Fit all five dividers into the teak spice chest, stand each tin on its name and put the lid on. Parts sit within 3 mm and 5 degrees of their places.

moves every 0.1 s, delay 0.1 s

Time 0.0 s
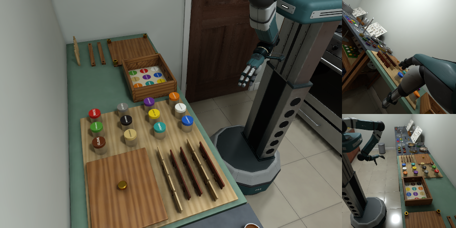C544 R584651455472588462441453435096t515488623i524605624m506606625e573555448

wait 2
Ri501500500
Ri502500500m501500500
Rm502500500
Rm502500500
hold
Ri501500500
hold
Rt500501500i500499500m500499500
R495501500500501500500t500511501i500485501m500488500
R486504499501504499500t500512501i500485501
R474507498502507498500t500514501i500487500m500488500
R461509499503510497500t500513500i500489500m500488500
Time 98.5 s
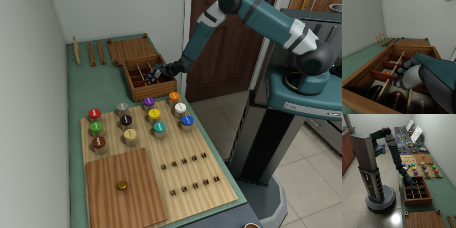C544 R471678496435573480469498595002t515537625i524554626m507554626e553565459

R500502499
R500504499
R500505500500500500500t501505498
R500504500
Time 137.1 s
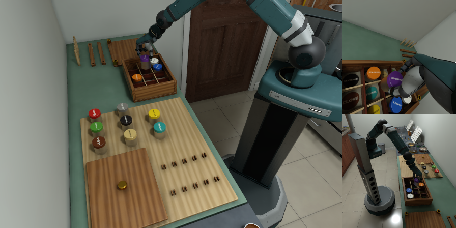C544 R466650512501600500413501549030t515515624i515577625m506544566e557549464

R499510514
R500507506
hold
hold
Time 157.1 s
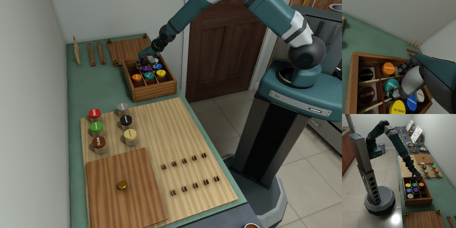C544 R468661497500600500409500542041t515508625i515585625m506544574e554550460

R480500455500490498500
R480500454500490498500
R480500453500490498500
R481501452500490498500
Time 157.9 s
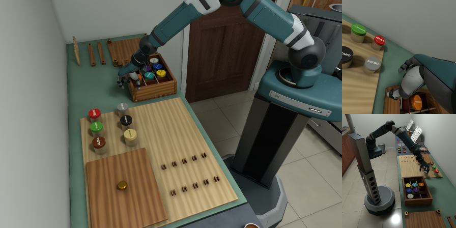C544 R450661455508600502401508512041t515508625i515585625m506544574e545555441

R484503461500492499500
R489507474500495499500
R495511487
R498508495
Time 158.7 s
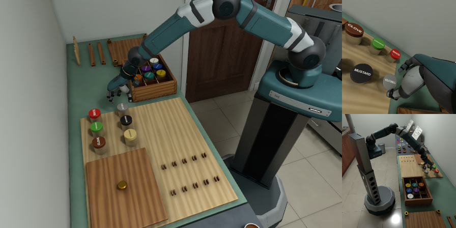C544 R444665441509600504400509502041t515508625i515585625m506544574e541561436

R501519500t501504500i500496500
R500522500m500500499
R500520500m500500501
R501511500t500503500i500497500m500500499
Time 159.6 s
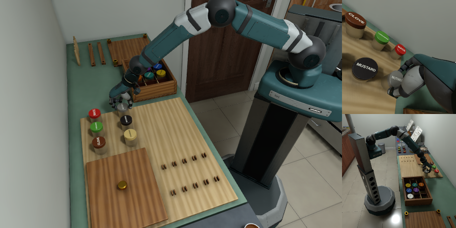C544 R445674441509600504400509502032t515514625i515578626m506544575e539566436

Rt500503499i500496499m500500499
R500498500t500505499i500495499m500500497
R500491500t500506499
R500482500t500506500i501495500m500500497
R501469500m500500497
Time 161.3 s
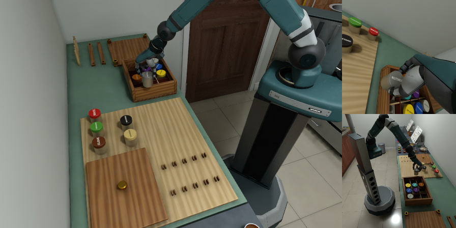C544 R475651476510600502404509526030t515515625i515577625m506544567e561537449

R533500539500509500500
R532501538500509499500
R529502534500508499500
R519506523500505500500
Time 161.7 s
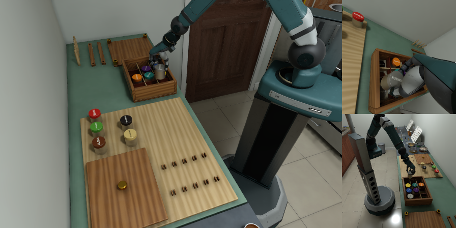C544 R489651491510600500408509539030t515515625i515577625m506544567e567534455

R510510512500502500500
R504509505
R501503502500500500500
hold
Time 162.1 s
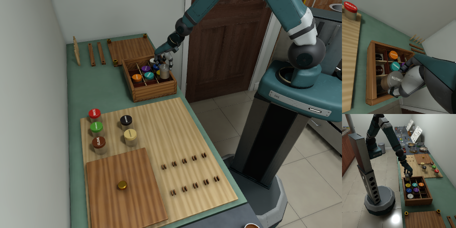C544 R491654494510600500409509541030t515515625i515577625m506544567e567535457

R501499501
hold
hold
R500506500500500500500
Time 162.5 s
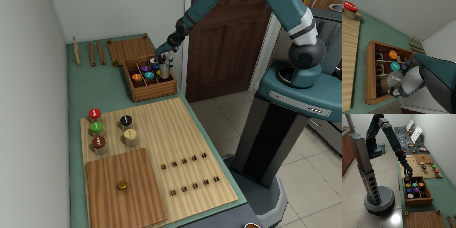C544 R491654494510600500409509541030t515515625i515577625m506544567e567535457

R499514500
R499524500
R500531500
R500531500
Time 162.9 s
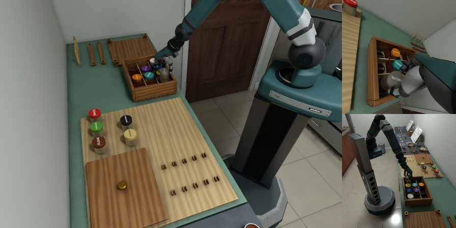C544 R491664494510599500409509541030t515515625i515577625m506544567e562541459

R500527500
R500519500
R500513500t500504500i500496500
Rt500501500i500499500
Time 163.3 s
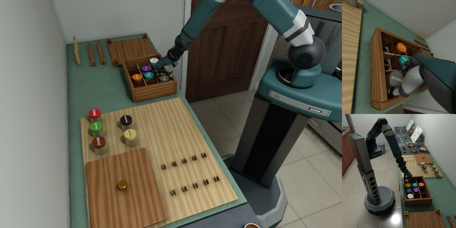C544 R491673495510599500409509541031t515514625i515577625m506544567e558546462

Rt500499500i500501500
Rt500497500i500503500
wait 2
Rt500500499i500501500m500500503
Rt500501500i500501500m500500505
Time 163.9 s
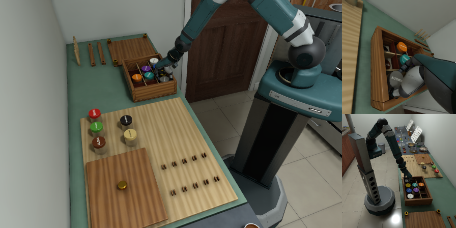C544 R491674494510600500409509541035t515512625i515580625m506544567e558546462

R500501500m500500506
hold
Rm500500503
R500498500
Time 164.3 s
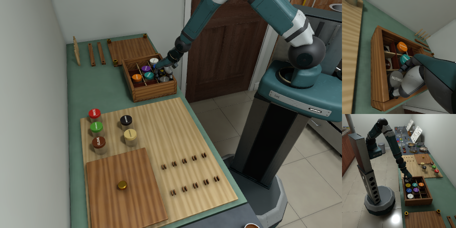C544 R491674494510600500409509541034t515513625i515580625m506544573e558547462

R500491499
R500482498t500496500i500505500
R497472493500499500500
R492468485500498501500
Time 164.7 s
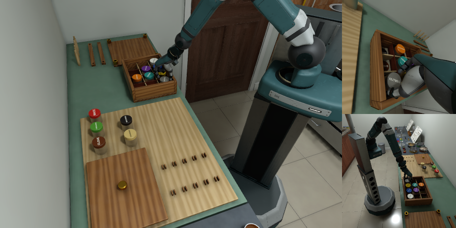C544 R490666493510600500409509541039t515510625i515584625m506543574e561542459

R485479472499496502500
R479493460499494502500
R476499456499494502500
R475500454498494503500
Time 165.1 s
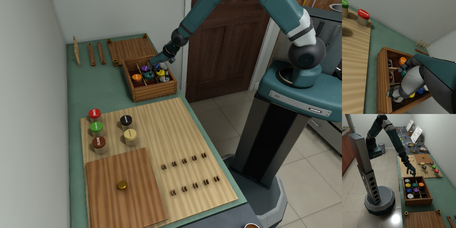C544 R482661478507600499406506533040t515509625i515585625m506543574e560539452

R475500453498494503500
R475500453498494503500
R475500453498494503500
R476500453498494503500
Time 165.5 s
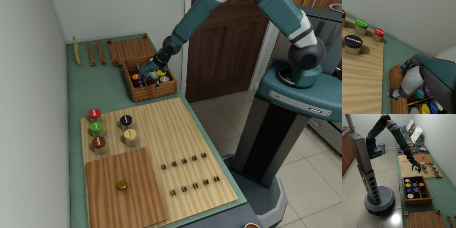C544 R471661458502600497403503524040t515509625i515585625m506543574e556541444

R476500453498494503500
R476500453497495503500
R476500453497495502500
R476501454497495502500
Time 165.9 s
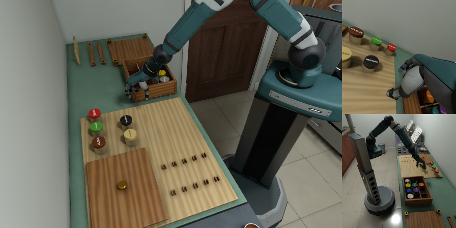C544 R461661438500600494401501516040t515509625i515585625m506543574e551545435

R477502455497495503500
R480504460498496503500
R487508474
R494513488499499501500
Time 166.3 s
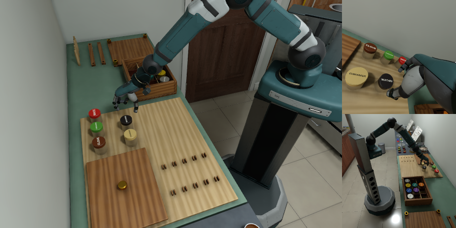C544 R452663422497600491401498510040t515509625i515585625m506543574e547551429

R498510495
hold
hold
hold
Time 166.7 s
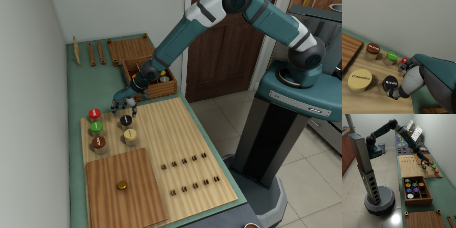C544 R452666421497599491401498510040t515509625i515585625m506543574e546553428

R501508500
R501516500t500503500i500496500
R501518500t500504500m500500499
R500515501t500503500m500500501
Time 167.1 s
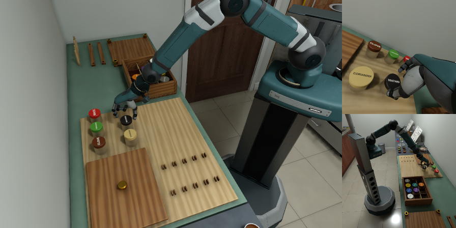C544 R452671421497599490401498510037t515511625i515582625m506544574e544556428

R500509501t500503500i500497500m500500499
Rt500499500i500499500m500500501
Rt500503500i500496500m500500499
Rt500504500i500495500m500500501
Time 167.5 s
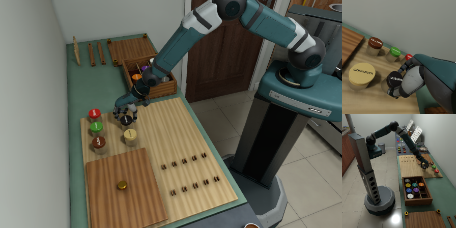C544 R452673421496599491401497510034t515513625i515580625m506543574e543558428

Ri500495500
Rt500499500i500499500
Rt500503499i500496499m500500499
R500499500t500505499i500495499m500500497
R500491500t500506499
R500480500t500506500i501495500m500500497
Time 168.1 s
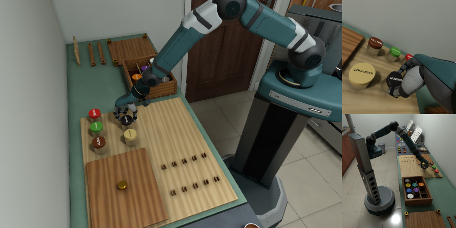C544 R452673421497599491401498510030t515515624i515577625m506544573e543557428

R501467500m500500497
R501458502500501500500m500500497
R501457510500502500500m500500497
R503463521500504500500
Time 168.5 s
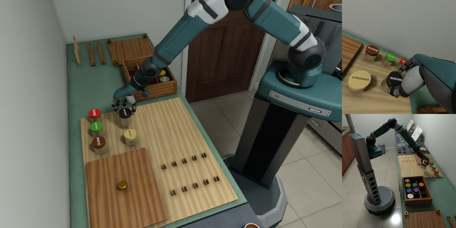C544 R452660421496599490401497511030t515515625i515577625m506544570e548549428

R505478535500506499500m500501498
R507492547500508499500
R507499551500509500500
R507499552500509500500
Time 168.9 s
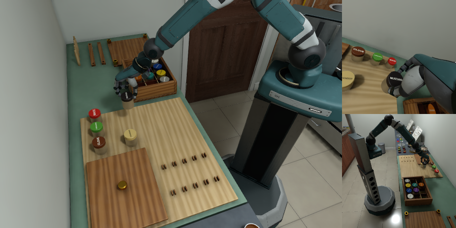C544 R454650438496599491402498521030t515515625i515577625m506545567e554542436

R508500553500509500500
R508500553500509500500
R508500553500509500500
R508500552500509500500
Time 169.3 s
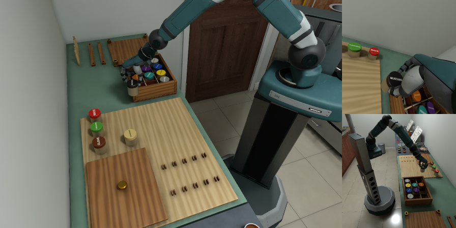C544 R457650461494599491406498535030t515515625i515577625m506545567e555542445

R507500550500508500500
R507501546501507500500
R505507532501505500500
R503511517500503500500
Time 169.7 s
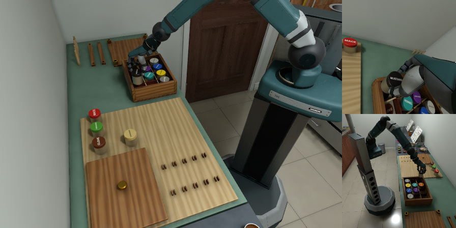C544 R460650481493599492411498546030t515515625i515577625m506545567e555545452

R501508507
hold
R501500501
hold
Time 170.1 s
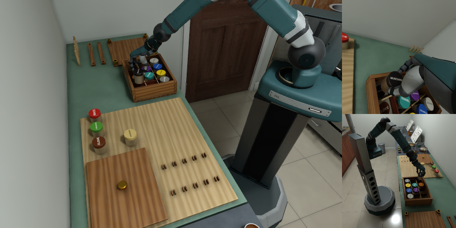C544 R460653483493599492412498547030t515515625i515577625m506545567e555546453

hold
hold
R500506500
R500514500
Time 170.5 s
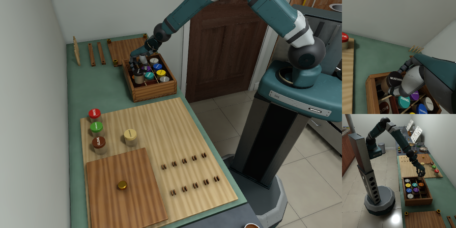C544 R460654484493599492412498547030t515515625i515577625m506545567e554547454

R500524500
R500530500
R500530500t501505499
R500526500
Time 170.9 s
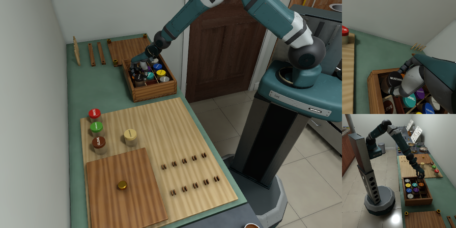C544 R460665484494599492412498547030t515515625i515577625m506545567e550553455

R500520500
R500513500t501504500i500496500
R500506500t500501500i500499500
Rt500499500i500501500
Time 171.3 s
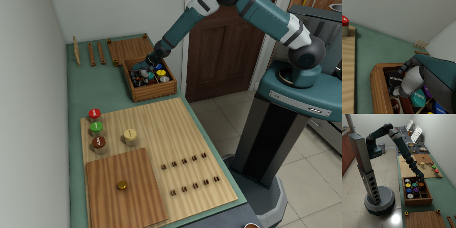C544 R460673484493599492412498547031t516515624i515577626m506545567e548557456

Rt499497500i500503500
Ri500503500
Rt500498500
Rt500499500m500500502
Rt500501500i500501500m500499504
Rt500501500m500499505
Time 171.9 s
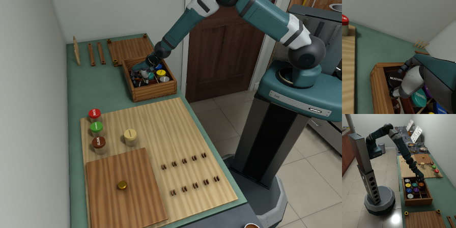C544 R460673484493599492412498547035t515512624i515580626m506544568e548558456

hold
Rm500500502
R500498500m500500502
R500491500
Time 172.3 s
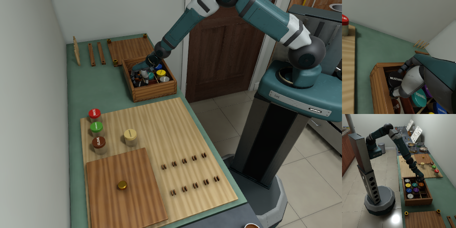C544 R460673484493599492412498547034t515513624i515581626m506544572e548557456

R501483499t500496500i500505500
R500476490500498500500m500500501
R500474479500496500500t500496500
R499482465501493499500i500501500
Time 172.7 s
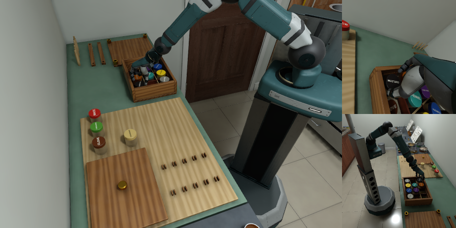C544 R460665481493599492411497545039t515510624i515585626m506543574e551551453

R499494454501491499500
R498499450500491499500
R498500449500490499500
R498500448501490499500
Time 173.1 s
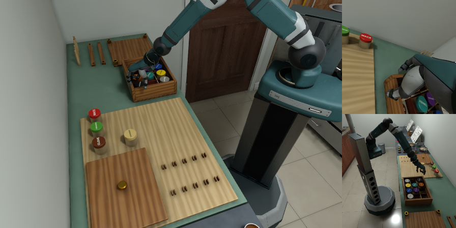C544 R460662462495600493406498533041t515508624i515585626m506543574e551547444

R498500447501490499500
R499500447500490499500
R499500447500490499500
R498500447501489500500
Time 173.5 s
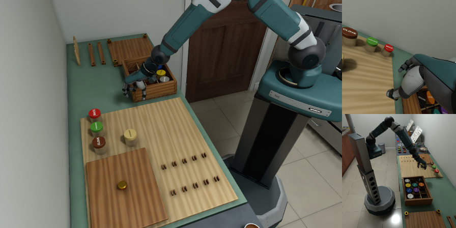C544 R460662439498600493402499518041t515508624i515585626m506543574e550546435

R498500447501489500500
R499500447500490499500
R499500448500490499500
R499501451501490500500
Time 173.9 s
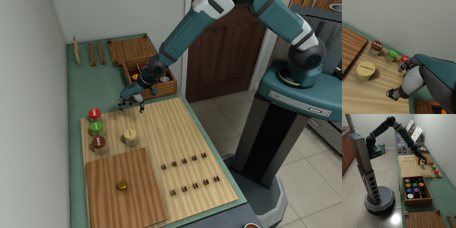C544 R459662420499600494400500504041t515508624i515585626m506543574e550546427

R499502456500492500500
R499507469500495500500
R500511485500497500500
R500508494
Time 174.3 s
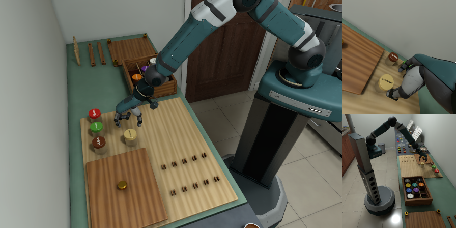C544 R459664401501600495400500491041t515508624i515585626m506543574e548550419

hold
hold
hold
R500509500
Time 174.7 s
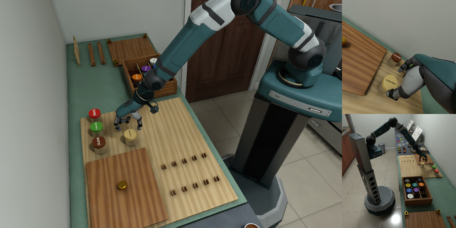C544 R459665401500600495400500491041t515508624i515585626m506543574e548550419

R500517500t500504500i500496500
R500519499
R500516499t500501500i500500499
R501510500t500505500i500496500m500500498
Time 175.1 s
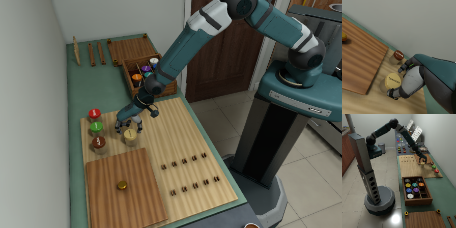C544 R459672400501600495400500491037t515511624i515582626m506543574e545555418

Rt500499500i500499500m500500501
Rt500503500i500495500m500500499
Rt500503500i500496500m500500501
Rt500504500i500495500
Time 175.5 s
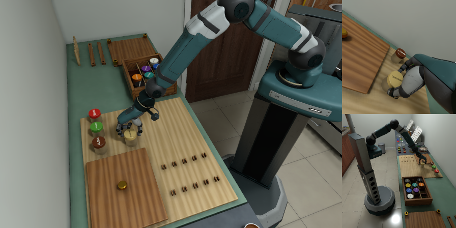C544 R459674400500600495400500491033t515513624i515579625m506543574e545555418

Rt500504500i500495500
Rt500502500i500498500
R500498500t500505499i500495499m500500497
R500490500
R500480500t501506499i501494499m500500497
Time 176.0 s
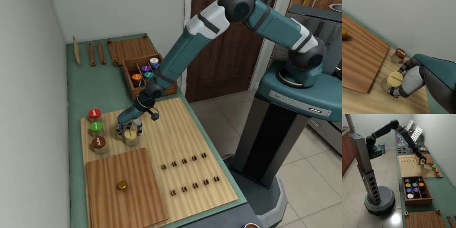C544 R459673400501600495400500491030t515515624i515577625m506544573e546554418

R500466500m500500497
R500456502t500506500m500500497
R499456513500502500500m500500497
R498465527500505499500
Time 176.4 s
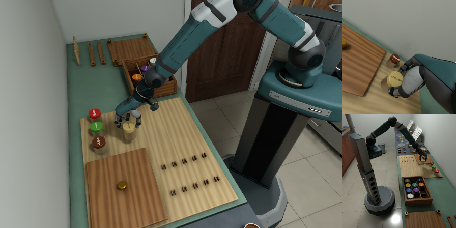C544 R459660401500600495400500491030t515515624i515577625m506544569e551547419

R497480540500507499500m500501498
R496494549500509500500
R496500554500510500500
R496500555500510500500
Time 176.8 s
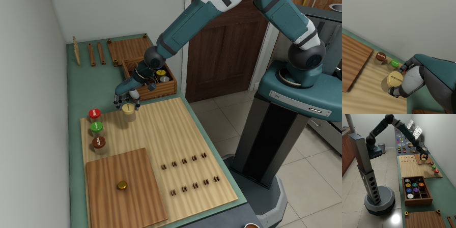C544 R457650419500600495400500503030t515515624i515577625m506544567e554542429

R496500555500509500500
R496500556501509500500
R496499556500509500500
R496499556500509500500
